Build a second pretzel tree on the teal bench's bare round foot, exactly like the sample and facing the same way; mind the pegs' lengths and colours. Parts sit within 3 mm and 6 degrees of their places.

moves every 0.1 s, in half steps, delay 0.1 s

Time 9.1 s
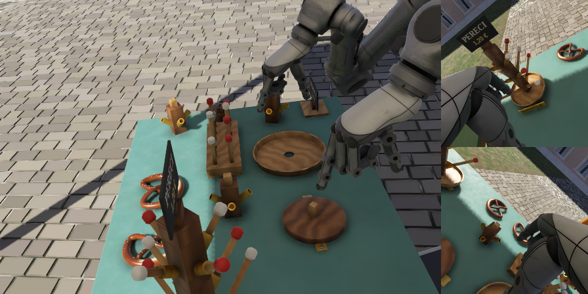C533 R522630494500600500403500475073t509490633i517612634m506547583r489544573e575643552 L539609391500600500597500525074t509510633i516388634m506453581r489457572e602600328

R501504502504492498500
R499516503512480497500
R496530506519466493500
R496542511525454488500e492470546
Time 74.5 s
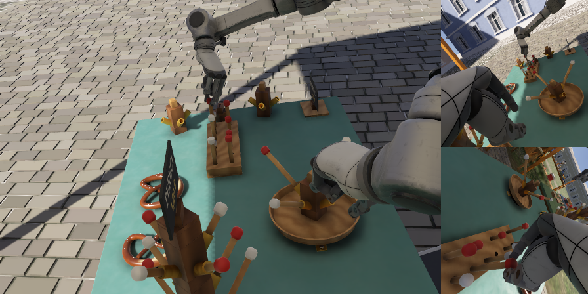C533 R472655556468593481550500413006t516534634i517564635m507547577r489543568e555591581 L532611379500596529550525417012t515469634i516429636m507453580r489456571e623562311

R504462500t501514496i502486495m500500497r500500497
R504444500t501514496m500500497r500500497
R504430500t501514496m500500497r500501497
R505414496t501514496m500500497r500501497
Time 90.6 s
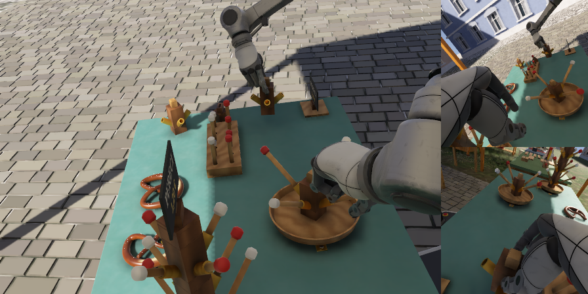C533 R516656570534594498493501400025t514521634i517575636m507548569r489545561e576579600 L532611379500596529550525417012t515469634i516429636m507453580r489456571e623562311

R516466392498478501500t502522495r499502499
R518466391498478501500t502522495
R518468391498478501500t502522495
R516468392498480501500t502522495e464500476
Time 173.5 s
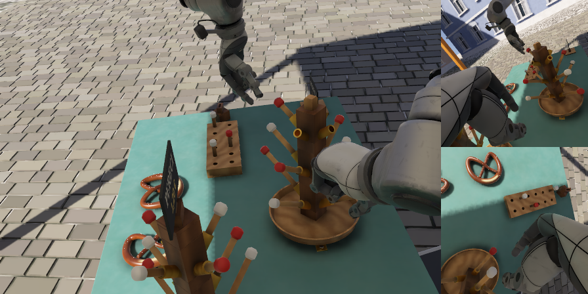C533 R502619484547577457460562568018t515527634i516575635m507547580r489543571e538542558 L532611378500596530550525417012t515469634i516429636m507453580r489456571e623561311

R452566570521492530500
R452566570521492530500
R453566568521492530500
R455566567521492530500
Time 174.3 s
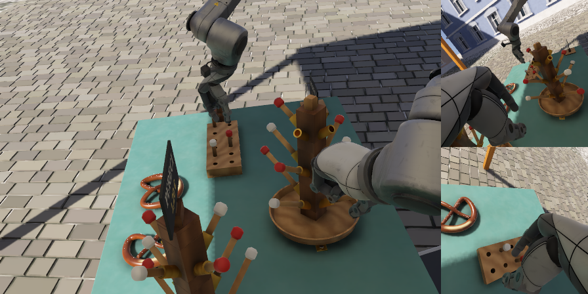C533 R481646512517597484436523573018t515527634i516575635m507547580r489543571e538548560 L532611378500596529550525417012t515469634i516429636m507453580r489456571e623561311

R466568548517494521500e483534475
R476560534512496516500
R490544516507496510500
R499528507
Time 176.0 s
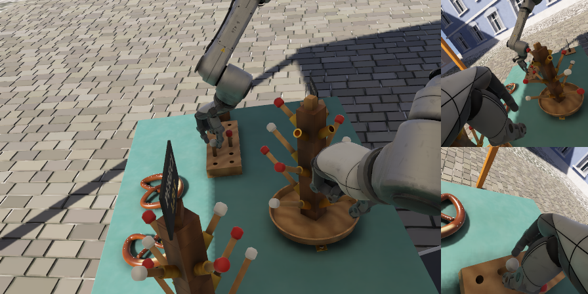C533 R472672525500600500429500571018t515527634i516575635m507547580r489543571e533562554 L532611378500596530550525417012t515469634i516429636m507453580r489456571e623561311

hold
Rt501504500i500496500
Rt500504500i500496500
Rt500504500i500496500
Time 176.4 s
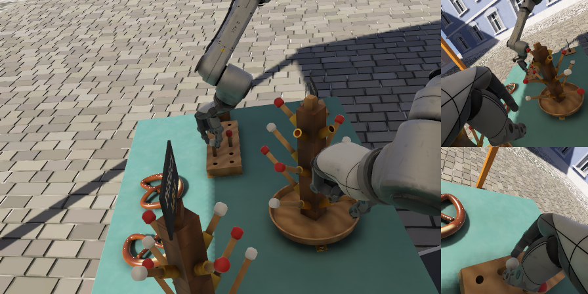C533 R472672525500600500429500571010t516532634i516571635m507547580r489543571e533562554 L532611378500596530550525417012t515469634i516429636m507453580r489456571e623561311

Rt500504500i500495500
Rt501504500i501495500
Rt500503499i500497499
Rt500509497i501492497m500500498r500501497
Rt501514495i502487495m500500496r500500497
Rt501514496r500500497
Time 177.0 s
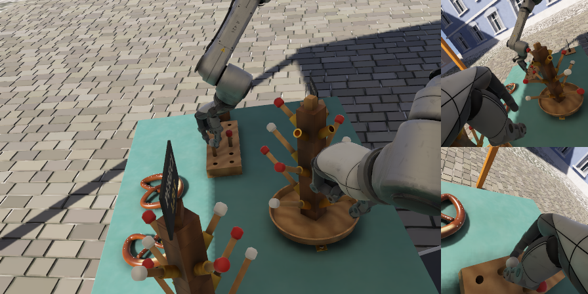C533 R472672525500600500429500571006t516535634i517567635m507547579r489543571e533562554 L532611378500596530550525417012t515469634i516429636m507453580r489456571e623561311

R503494501t501514496i502487496m500500497r500500497
R503480501t501514496m500500497r500500497
R503462501t501514496m500500497r500500497
R503446501t501513496m500500497r500501497
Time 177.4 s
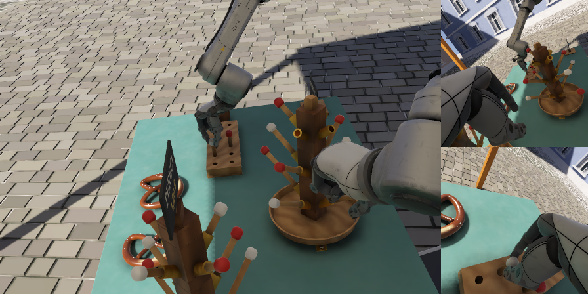C533 R472671525500600500429500571005t516536634i517567635m507547575r489544566e534561554 L532611378500596530550525417012t515469634i516429636m507453580r489456571e623561311

R502434495t501513496m500500497r500501497
R511430472505492496500t501513496m500500497r500501497
R522428445511482490500t501513496m500500497r500501497
R530432421514476484500t501513496m500501497
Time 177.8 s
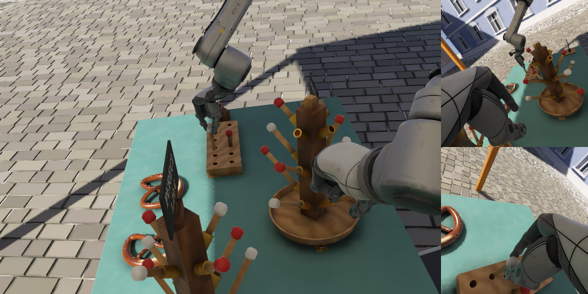C533 R473659523501600501428500569005t516536634i517567635m507547571r489545563e535553556 L532611379500596529550525417012t515469634i516429636m507453580r489456571e623561311

R533438408515472481500t501513496r500501499
R535444403516470479500t501513496r500501499
R537448402515470477500t501513496
R538450401513470476500t501513496e484474426
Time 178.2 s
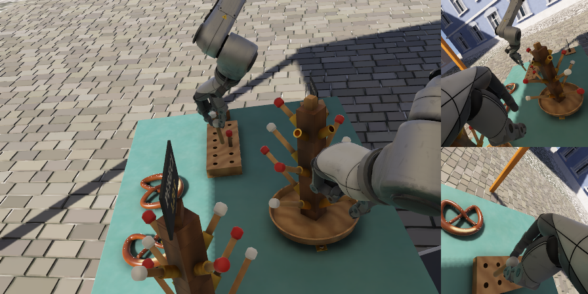C533 R479646506512599513416503554005t516536634i517567635m507548568r489546560e533545547 L532611378500596530550525417012t515469634i516429636m507453580r489456571e623561311

R538450401513470476500t501513496
R537448402512470474500t501513496
R537450402509472473500t501513496
R535450403509472473500t501513496
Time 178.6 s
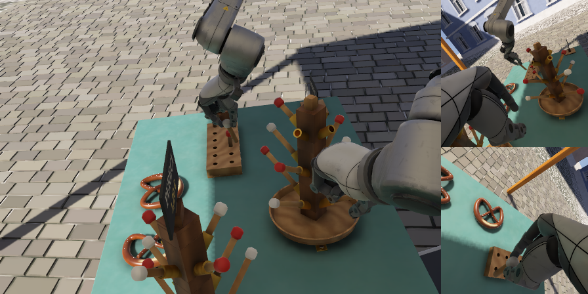C533 R487635485524594526408514536005t516536634i517567635m507548568r489546560e530540533 L532611378500596530550525417012t515469634i516429636m507453580r489456571e623561311

R537450404508472471500t501513496
R537450404507474470500t501513496
R537450404506474471500t501513496
R537452406506474471500t501513496
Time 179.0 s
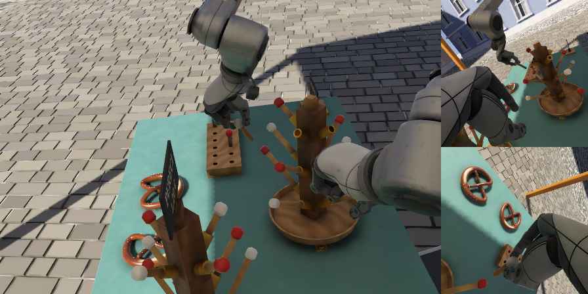C533 R495625465536585537407531519005t516536634i517567635m507548568r489546560e529538517 L532611378500596529550525417012t515469634i516429636m507453580r489456571e623561311

R537452406505476469500t501513496
R539454407505478469500t501513496
R539456412503478470500t501513496
R542464422501480470500t501513496
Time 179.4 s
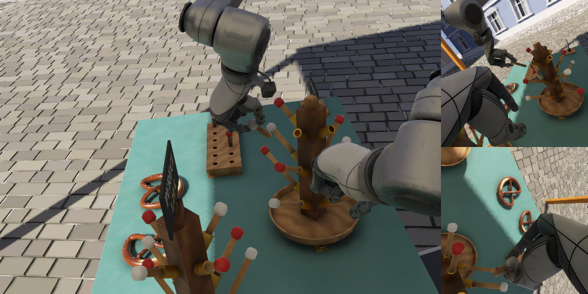C533 R502614445547574548414551505005t516536634i517567635m507548568r489546560e530539499 L532611378500596530550525417012t515469634i516429636m507453580r489456571e623561311

R543474437500484473500t501513496
R536492469500490482500t501513496
R525504497500494491500t501513496
R513508509t501513496
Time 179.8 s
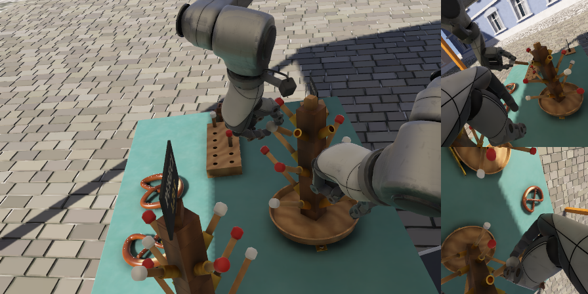C533 R510609432553565555425565496005t516536634i517567635m507548568r489546560e533542486 L532612378500596530550526417012t515469634i516429636m507453580r489456571e623561311

Rt501513496
Rt501513496
Rt501513496
R504498503t501513496
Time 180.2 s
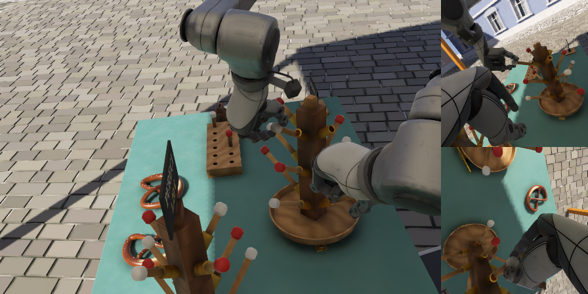C533 R512610433553564555426567495005t516536634i517567635m507548568r489546560e532542487 L532611378500596530550525417012t515469634i516429636m507453580r489456571e623561311

R508496507499500503500t501513496
R511494508t501513496
R508496507499500503500t501513496
Rt501513496
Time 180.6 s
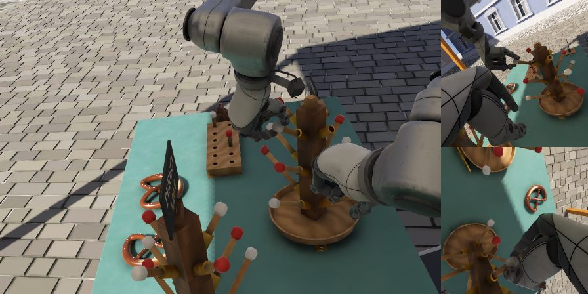C533 R513610433553565555425566494005t516536634i517567635m507548568r489546560e532541488 L532612378500596530550526417012t515469634i516429636m507453580r489456571e623561311

R502498504t501513496
Rt501513496
Rt501513496
Rt501513496
Rt501513496
R502498504t501513496
Rt501513496
Rt501513496
Rt501513496
R502498504t501513496
Rt501513496
Rt501513496
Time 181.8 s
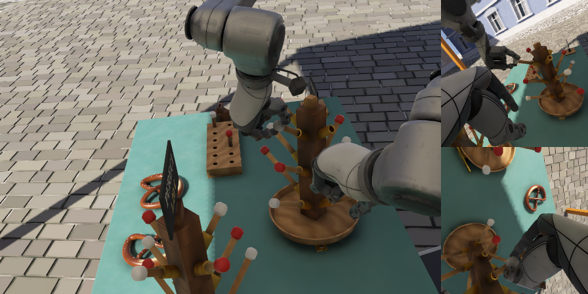C533 R513610433552565555424565494005t516536634i517567635m507548568r489546560e532541489 L532611378500596530550526417012t515469634i516429636m507453580r489456571e623561311

R503500505t501513496
R504502507t501513496
R506504508498500501500t501513496
R506504508t501513496
R509504509t501513496
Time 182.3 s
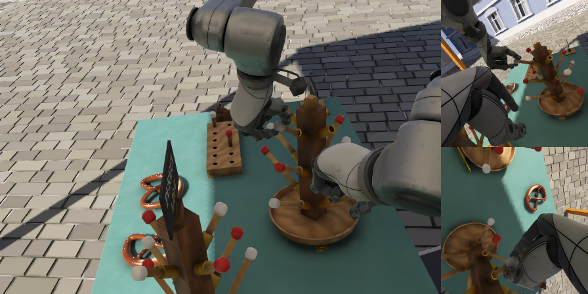C533 R513610434552565555424565494005t516536634i517567635m507548568r489546560e532541490 L532611378500596530550526417012t515469634i516429636m507453580r489456571e623561311

R508504507t501513496
R505504506t501513496
Rt501513496
Rt501513496
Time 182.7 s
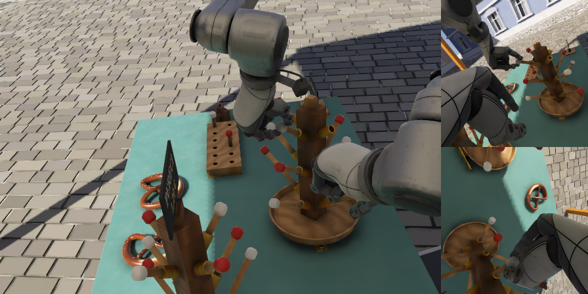C533 R514611435552566554424565494005t516536634i517567635m507548568r489546560e531541491 L532611378500596530550526417012t515469634i516429636m507453580r489456571e623561311

Rt501513496
Rt501513496
R506502508t501513496
R513510514t501513496
R515516517502500499500t501513496
R512516514505500496500t501513496
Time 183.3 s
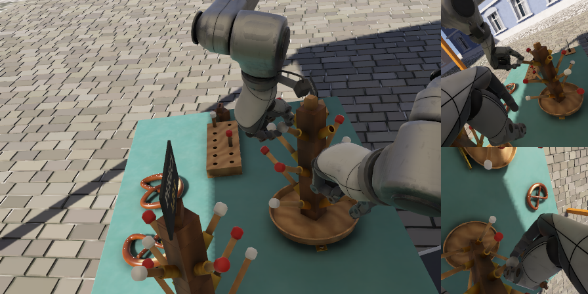C533 R515612436552566555424565494005t516536634i517567635m507548568r489546560e531541492 L532611378500596530550526417012t515469634i516429636m507453580r489456571e623561311

R507512510505500496500t500507498i501493498
Rt500501500i500499500
R504500503t500499500i500501500
hold
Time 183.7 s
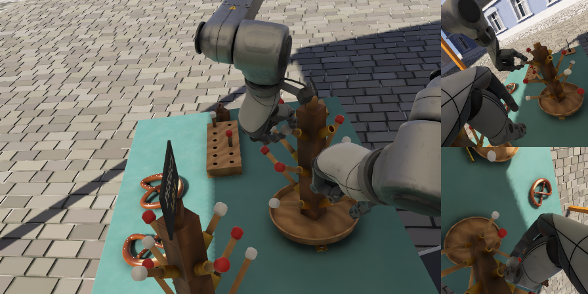C533 R517615438553563556426567496006t516535634i517567635m507548568r489546560e530543492 L532611378500596530550526417012t515469634i516429636m507453580r489456571e623561311

Rt500499500i500501500
Ri500501500
Rt499495500i500505500m500500501r500500501
Rt499493500i500506500m500498504r500498505
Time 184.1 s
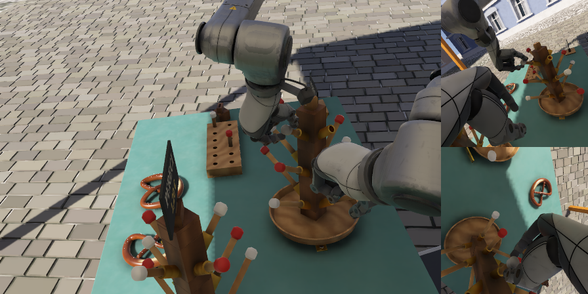C533 R517615438553563556426567496009t516534634i516569635m507548568r489546560e530543493 L532611378500596530550526417012t515469634i516429636m507453580r489456571e623561311

Rm500498508r500497507
Ri500501500m499499508r500497507
Rm499501507r500499506
hold
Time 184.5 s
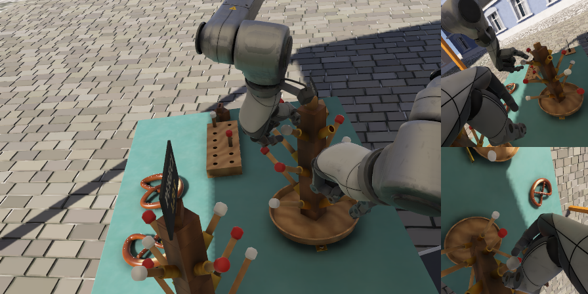C533 R517615438553563556426567496017t515527634i516575635m507546576r489543567e530543493 L532611378500596530550526417012t515469634i516429636m507453580r489456571e623561311

R496492497
R488480488m500500501r500500501
R474476497501502502500m500500501
R463486525502504508500
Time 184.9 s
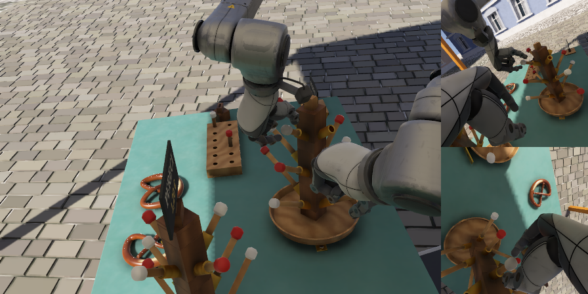C533 R516614437554563556426567496018t515527634i517575635m507547579r489543571e531543491 L532611378500596530550525417012t515469634i516429636m507453580r489456571e623561311

R458502560501508515500
R459518589501510520500e488488566
R464530604501510520500e489488577
R468534607501512520500
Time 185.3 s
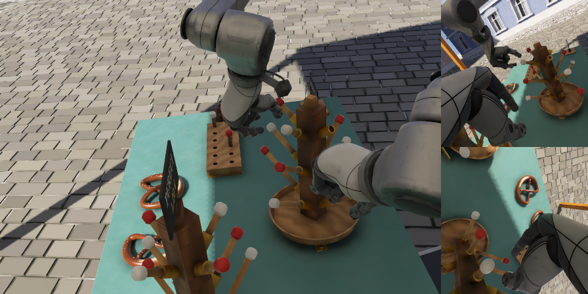C533 R507614446551567554420560500017t515527634i517574635m507547580r489543571e530540499 L532611378500595530550526417012t515469634i516429636m507453580r489456571e623561311

R470536606503512519500
R471536605503512519500
R471536605500512518500
R471536605500512518500
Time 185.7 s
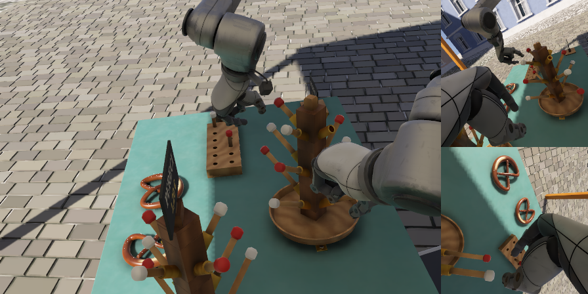C533 R500622468545573551413549508017t515527634i517574635m507547580r489543571e529539516 L532611378500596530550526417012t515469634i516429636m507453580r489456571e623561311

R470536606500512518500
R471536605500512518500
R472536607500514518500
R470536608500514518500e511508559
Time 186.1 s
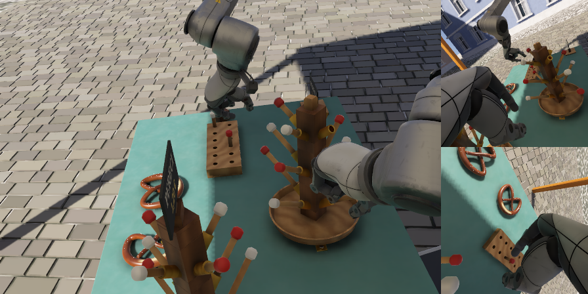C533 R494630490540579547409537516017t515527634i517574635m507547580r489543571e530540533 L532611378500596530550526417012t515469634i516429636m507453580r489456571e623561311

R470536606500514518500
R471536605500514518500
R471536605500514518500
R471536605500514518500
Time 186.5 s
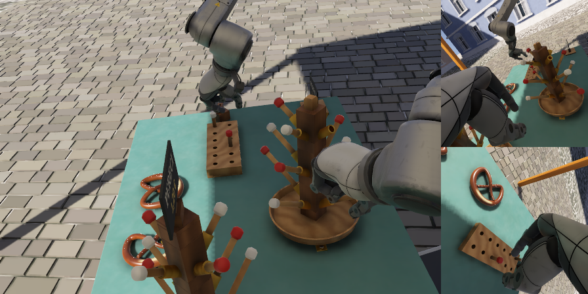C533 R487638511535583543407526526017t515527634i517574635m507547580r489543571e533541546 L532611378500596530550526417012t515469634i516429636m507453580r489456571e623561311

R471536605500514518500
R471536605500514518500
R471536605497514517500
R472536603497514517500
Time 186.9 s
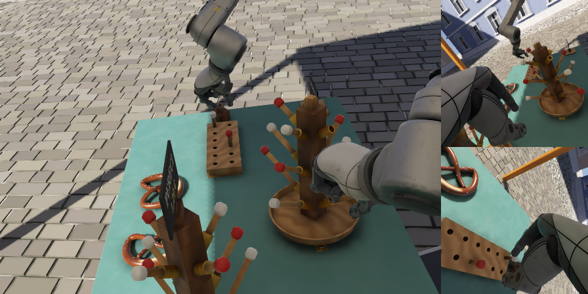C533 R481646533529587539408515535017t515527634i517574635m507547580r489543571e537545557 L532611378500596530550526417012t515469634i516429636m507453580r489456571e623561311

R473538600497514517500
R474540597497514517500
R475542590498512514500
R478544582498512514500
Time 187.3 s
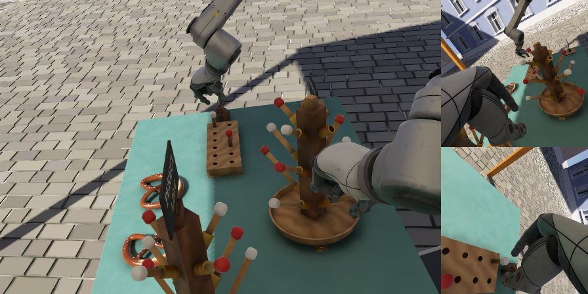C533 R475655554523591535411506545017t515527634i517574635m507547580r489543571e541551566 L532611379500596530550525417012t515469634i516429636m507453580r489456571e623561311

R484544559499508512500
R493538530499504507500
R499524507
hold
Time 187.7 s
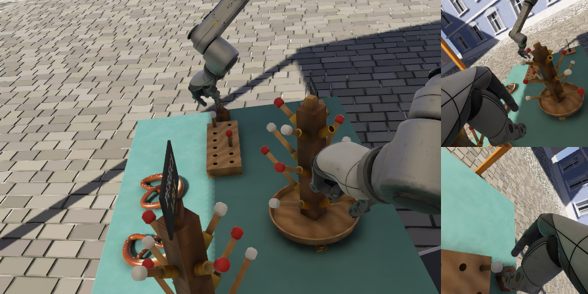C533 R471664567519593533413501550017t515527634i517574635m507547580r489543571e541558568 L532611379500596529550525417012t515469634i516429636m507453580r489456571e623561311

hold
R502498499
hold
R502506499e492506488
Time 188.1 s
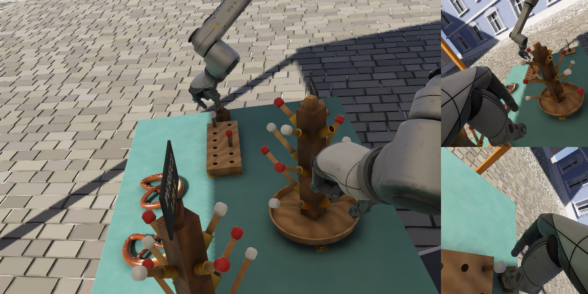C533 R471665567519593532413500550017t515527634i517574635m507547580r489543571e541558568 L532611379500596529550525417012t515469634i516429636m507453580r489456571e623561311

R502518499e488516484
R504528498e489520483
R504530498
R502520499
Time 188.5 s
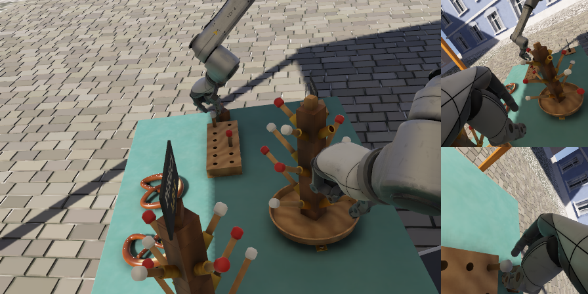C533 R471670566519593532413500550017t515527634i517574635m507547580r489543571e540560566 L532612379500596529550525417012t515469634i516429636m507453580r489456571e623561311

R503508501
hold
hold
Rt501504500i500497500
Rt501505500i500496500
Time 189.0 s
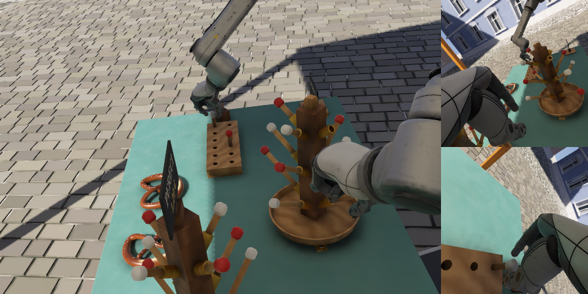C533 R471672566519593532413500550017t515527634i517574635m507547580r489543571e539562565 L532611379500596529550525417012t515469634i516429636m507453580r489456571e623561311

Rt501505500i500496500
Rt501504500i500495500
Rt501504500i500495500
Rt501504500i500495500
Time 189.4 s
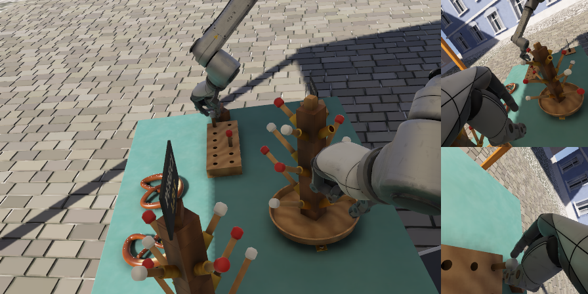C533 R471672566519593532413500550010t516533634i517570635m507547580r489543571e539562565 L532611379500596529550525417012t515469634i516429636m507453580r489456571e623561311

Rt501504500i500495500
Rt500504499i500495499
Rt501509497i502490497m500500497r500501498
Rt501514495i502486495r500500497
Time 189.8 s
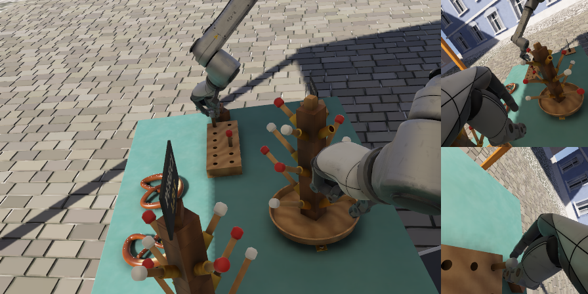C533 R471672566519593532413500550006t516534635i516567636m507547580r489543571e539562565 L532611379500596529550525417012t515469634i516429636m507453580r489456571e623561311

R503490501t501514495m500500496r500500497
R502472499t501516495i502486495m500500497r500500497
R502452499t501516495m500500497r500500497
R502438499t501515496m500500497r500500497
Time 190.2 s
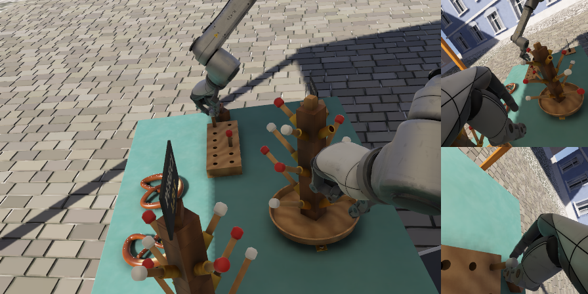C533 R471671566519593533413500550005t516535634i517565635m507547576r489543568e540561566 L532611379500596529550525417012t515469634i516429636m507453580r489456571e623561311

R514432488496506502500t501515496m500500497r500501497
R532430471490514507500t501515496m500500497r500501497
R550434453486522512500t501515495m500500497r500501497
R560442441482528513500t501515495m500500497
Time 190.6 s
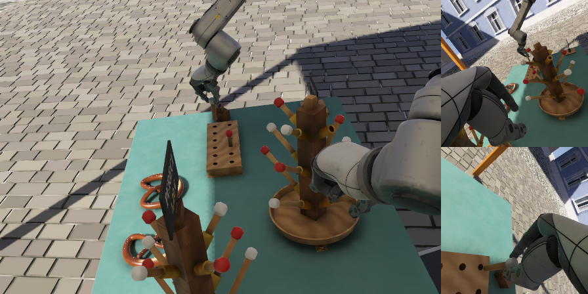C533 R473657564517594529416499554005t516535634i517565635m507547572r489544563e543552570 L532611379500596530550525417012t515469634i516429636m507453580r489456571e623561311

R567450436480530514500t501515495m500500497r500501498
R567458436479532512500t501515495m500501498r500502499
R567460436478532511500t501515495m500501498
R567460436478532509500t501515496
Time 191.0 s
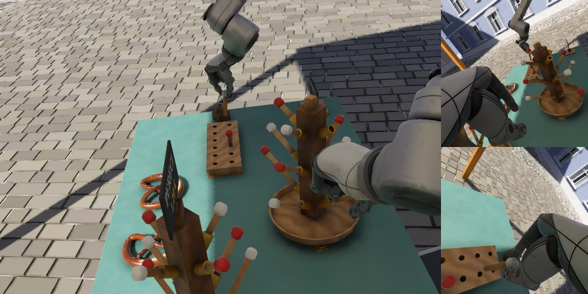C533 R486647550511599513428499570005t516536634i517566635m507548569r489546561e549544575 L532611379500596530550525417012t515469634i516429636m507453580r489456571e623561311

R568460433477532507500t501515496
R569462435476532505500t501515496e508480503
R566462434475532503500t501515495
R566460434475532503500t501515495
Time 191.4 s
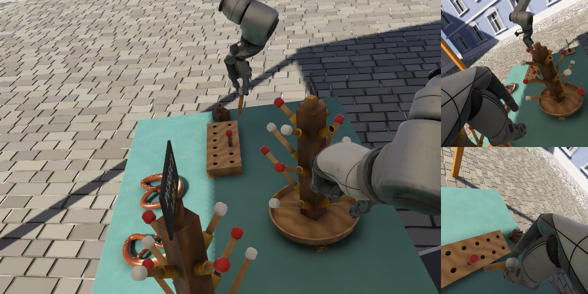C533 R499639536505600495445507583005t516536634i517566635m507548567r489547561e552540578 L532611379500596530550525417012t515469634i516429636m507453580r489456571e623561311

R567462436474532502500t501515495
R567462436476530501500t501515495
R569462435475530499500t501514495
R569462435472530498500t501514495
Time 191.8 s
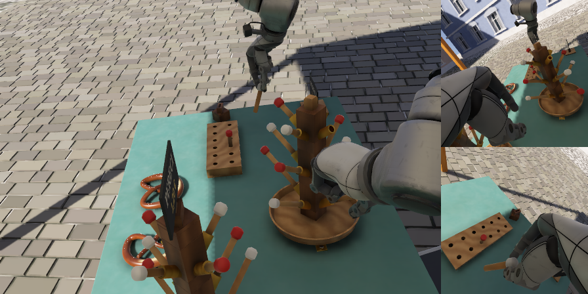C533 R512631522498597477464521591005t516536634i517566635m507548567r489547561e555537579 L532611379500596530550525417012t515469634i516429636m507453580r489456571e623561311

R567462436471530496500t501515496
R566462434471530496500t500515496e500490496
R566462434472528494500t500515496e498486492
R566464434471528492500t500515495e499488494
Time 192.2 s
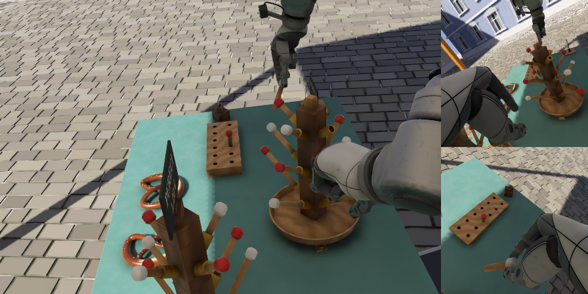C533 R525623508492591460484538591006t516536634i517566635m507548567r489547561e556535580 L532611379500596530550525417012t515469634i516429636m507453580r489456571e623561311

R567464436469526491500t500515495e502492495
R569464435469526491500t500515495
R568464433469526491500t500515495
R565466433470524488500t500515495
